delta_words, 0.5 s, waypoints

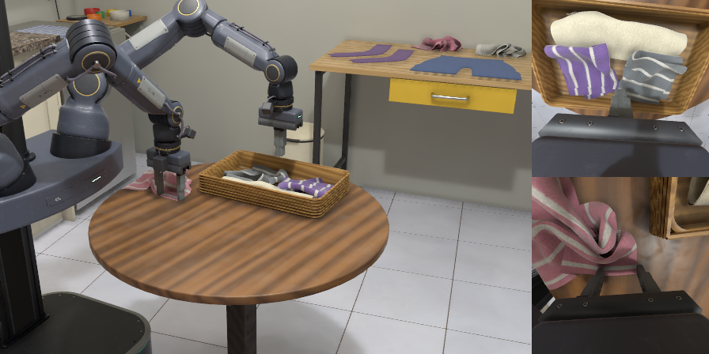R -254 718 1589, 0 100 0, 86 0 -51, 58. L 39 625 1659, 0 100 0, -87 0 49, 0. Camera 731, 0 39 92, 100 0 0

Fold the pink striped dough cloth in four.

R left 5 down 4 away 3 tipaway 0 close 18 L down 1
